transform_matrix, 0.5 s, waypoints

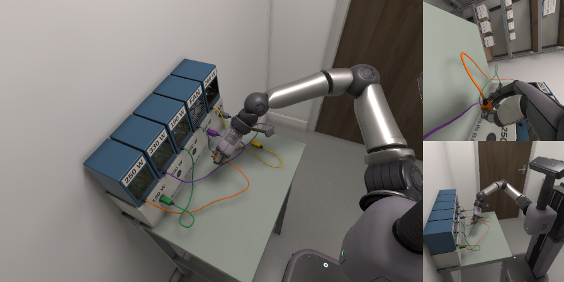R 512 -89 941, 47 12 -88, 0 99 14, 12, tips 12 26 105, 20 50 106, 6 51 106, -8 36 47. Base. Camera 248 286 1579, 39 -51 -77, -87 -47 -13
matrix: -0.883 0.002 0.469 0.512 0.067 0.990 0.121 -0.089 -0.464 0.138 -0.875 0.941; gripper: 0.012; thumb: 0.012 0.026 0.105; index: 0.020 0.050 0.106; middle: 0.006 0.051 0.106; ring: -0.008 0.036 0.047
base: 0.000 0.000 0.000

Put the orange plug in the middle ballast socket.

matrix: -0.883 0.010 0.469 0.537 0.072 0.991 0.114 -0.092 -0.463 0.134 -0.876 0.925; gripper: 0.000; thumb: 0.014 0.040 0.101; index: 0.019 0.043 0.103; middle: 0.005 0.044 0.104; ring: -0.008 0.037 0.046
